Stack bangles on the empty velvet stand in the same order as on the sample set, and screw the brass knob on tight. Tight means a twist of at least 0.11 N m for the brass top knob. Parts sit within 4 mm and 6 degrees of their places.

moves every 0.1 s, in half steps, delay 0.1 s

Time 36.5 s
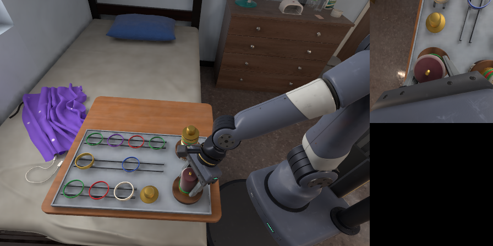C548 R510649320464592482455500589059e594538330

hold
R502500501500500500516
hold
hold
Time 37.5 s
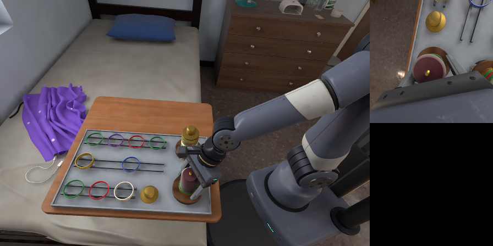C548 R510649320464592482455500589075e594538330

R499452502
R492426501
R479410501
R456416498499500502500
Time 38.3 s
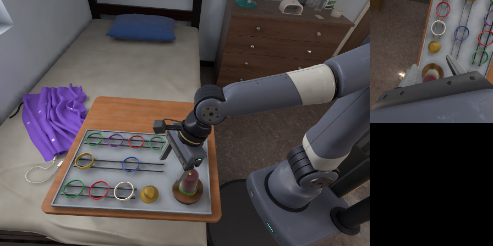C548 R490625318464591481455500589075e589539330

R396512496499500504500
R396516496
R397514494
R395516493499500504500
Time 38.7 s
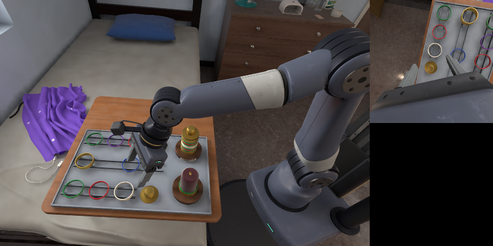C548 R467628317463591481455500589075e569545330

R397520494
R403534494
R414550495
R438564497497500503500
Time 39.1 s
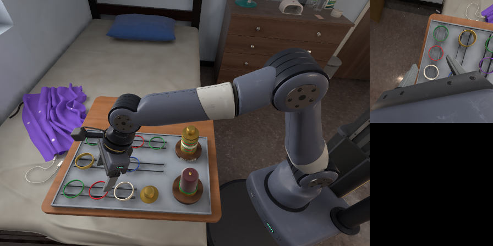C548 R446636316462590481455500589075e549556329

R460572499
R480562499
R494542501
R503520500
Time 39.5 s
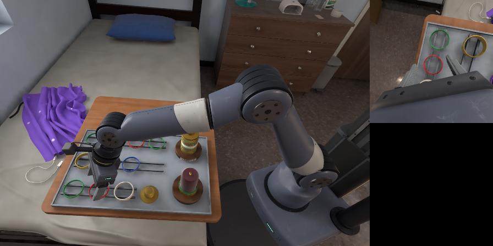C548 R440649316461590480455500589075e542563329

hold
hold
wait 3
R503496500
hold
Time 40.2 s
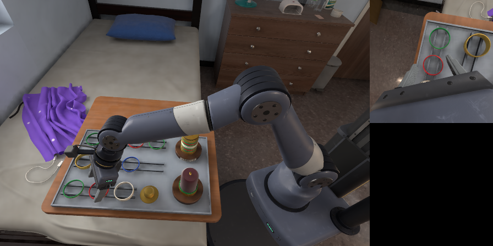C548 R441650316461590480455500589075e542563329

hold
hold
R504512501
R504526501
R503528503
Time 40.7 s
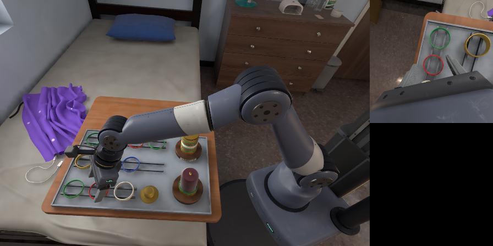C548 R441652316461590480455500589075e541564329

R502522501502500501495
R503516500
R503506500500500500500
hold
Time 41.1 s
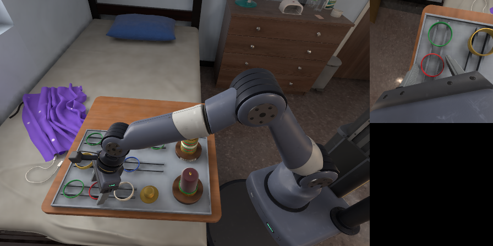C548 R441656316460590480455499589070e540565329

hold
R502498501500500500492
hold
R502498501500500500492
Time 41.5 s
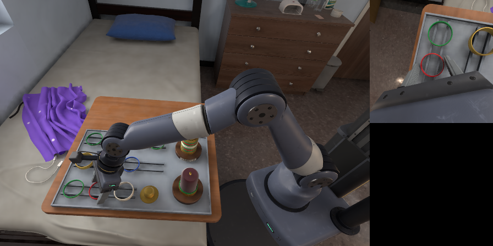C548 R441656316461590480455500589062e540565329

hold
hold
hold
R502498501500500500493
R502498501500500500504
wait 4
R503480500
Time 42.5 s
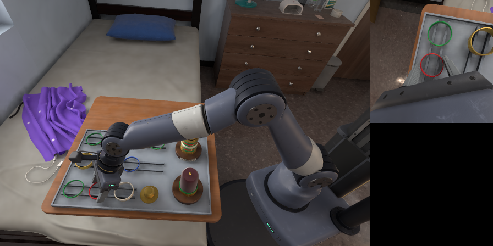C548 R441656316461590480455500589059e540565329

R510458500
R529436503
R550430502
R572440503
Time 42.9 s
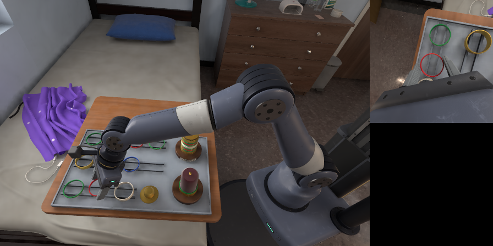C548 R445646316460590480455500589059e548558329

R589456504
R595466507
R596470505
R599472505
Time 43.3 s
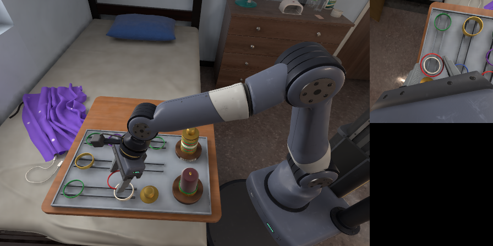C548 R464637317460590480455500589059e566546330

R597472506
R597472506
R595472507
R597472506
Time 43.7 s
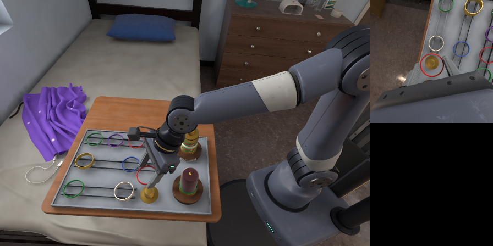C548 R485631318460590480455500589059e587539330

R595474507
R587478506
R579484504
R556500504
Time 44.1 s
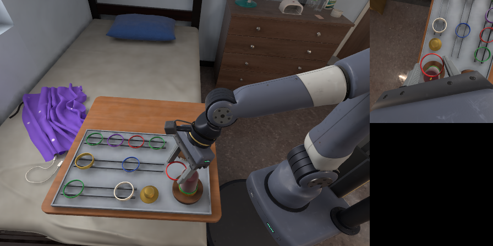C548 R505626319460590480455500589059e607538330

R530514504
R512512502
hold
hold
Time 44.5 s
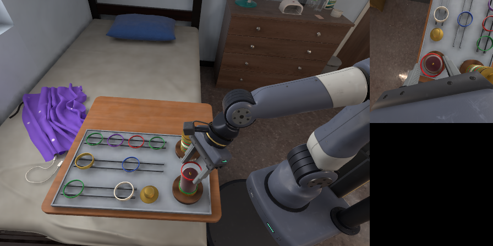C548 R511627320461590480455500589059e610538330

hold
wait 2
R497502500
hold
hold
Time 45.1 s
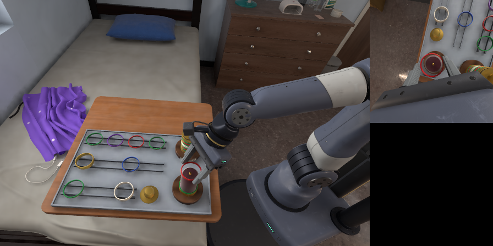C548 R510628319461590480455500589059e610538330

hold
R500516503
R500532503
R500544503
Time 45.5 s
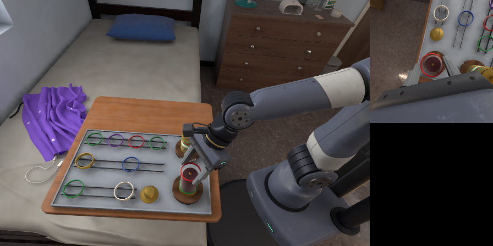C548 R510631320461590480455500589059e608538330

R500548500
R500556500
R500560500
R502550501
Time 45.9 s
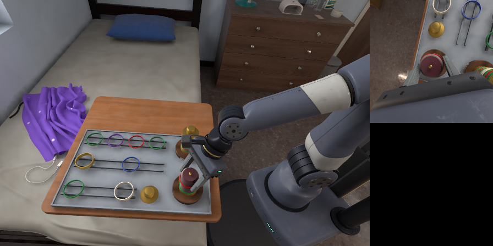C548 R510643320461590480455500589059e600538330

R502532501
R502516501
hold
hold
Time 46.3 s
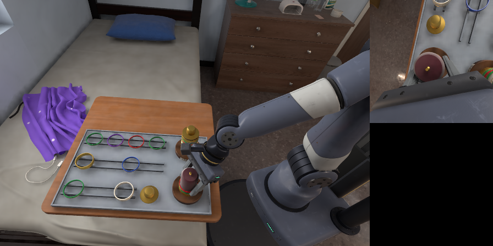C548 R511647320461590480455500589059e597538330

R500500500500500500516
hold
hold
hold
hold
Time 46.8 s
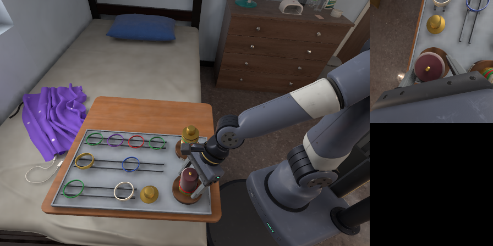C548 R511647320461590480455500589075e596538330

hold
R500478500
R499454502
R492428501
R480412499
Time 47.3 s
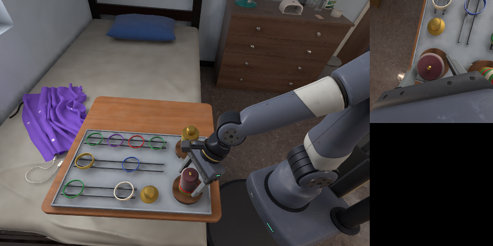C548 R510641320461590480455500589075e603538330

R454420499
R427444498
R407478497
R400506497499500502500
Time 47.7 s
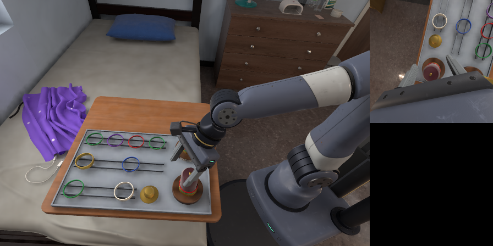C548 R498626319461590480455500589075e596538330

R397524497
R400530497
R400534497
R402534498
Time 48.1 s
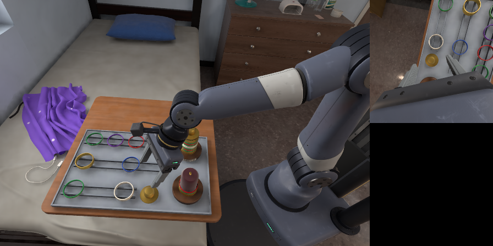C548 R477631318461590480455500589075e574543330

R400532497
R402532498
R403532497499500504500
R402532498
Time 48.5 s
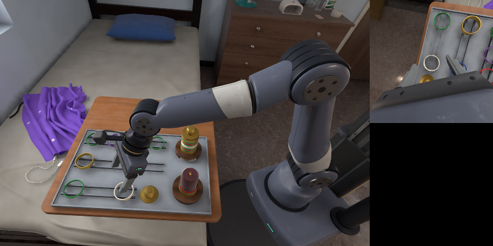C548 R455639318461590480454500589075e554553330

R402532498
R404532498
R410528497
R419526499
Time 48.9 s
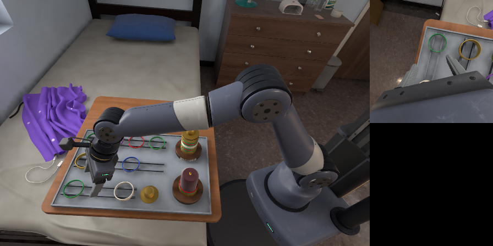C548 R434646317460589479454500589075e536569330

R437520498499502502500
R460512499
R483502499
hold
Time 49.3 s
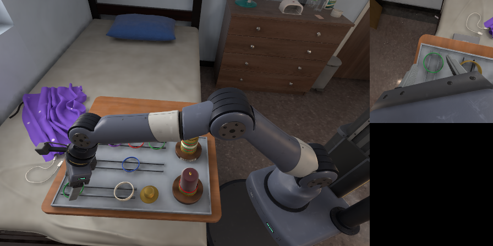C548 R422650316460589479455500589075e528579330

R500498500
hold
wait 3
R503498503
R504496501
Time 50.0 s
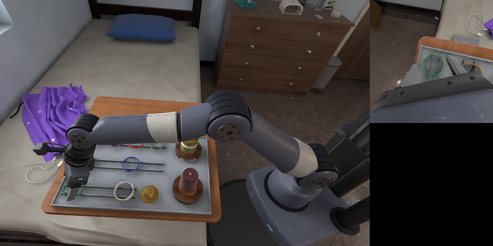C548 R421650316459589479455500589075e528579330

hold
hold
hold
R500512500
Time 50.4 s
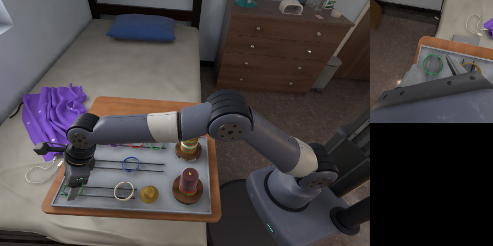C548 R422650316459589479455500589075e529579330

R500526500
R501530498
R503522500500500503495
R502512501
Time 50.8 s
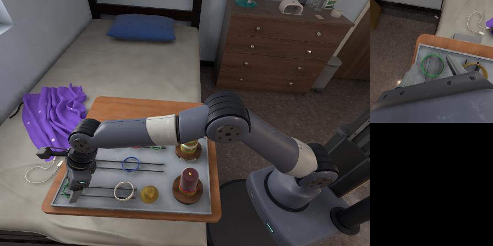C548 R422655316459589479455500589070e528580330

R502504501
hold
hold
R503498500500500500492
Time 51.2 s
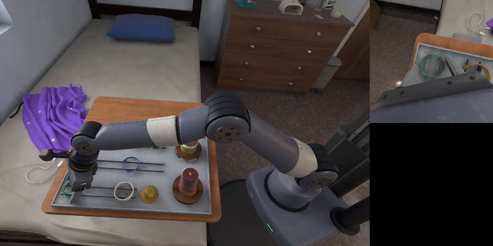C548 R421656316458588479455500589070e528581330

hold
R502498501500500500492
hold
hold
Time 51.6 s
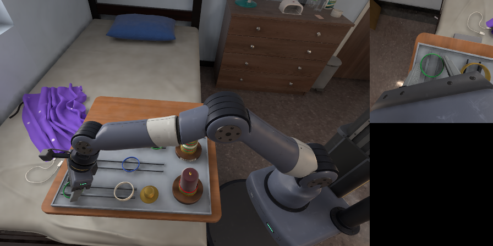C548 R422656316458589479455500589059e528581330

hold
R501498498500500500493
R501498498500500500504
R502498501
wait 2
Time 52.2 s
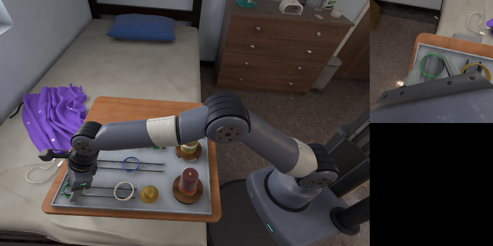C548 R422656316458589479455500589059e527581330

hold
hold
R510478500
R523460500
R553454501
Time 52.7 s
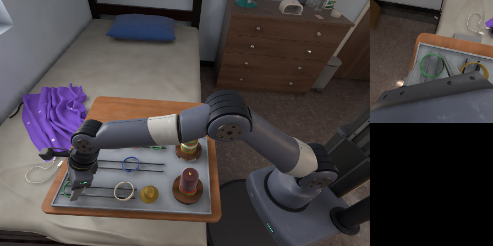C548 R423653316458588479455500589059e528579330

R580462503
R597464503
R602468504
R602468504500498497500
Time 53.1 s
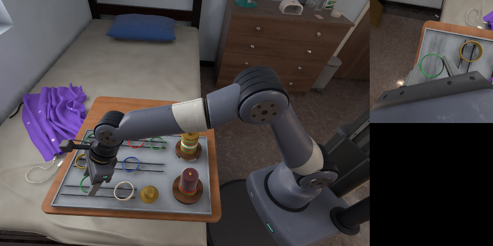C548 R443644317458588479455499589059e546559330

R600468503
R602468504
R602470504
R602470504
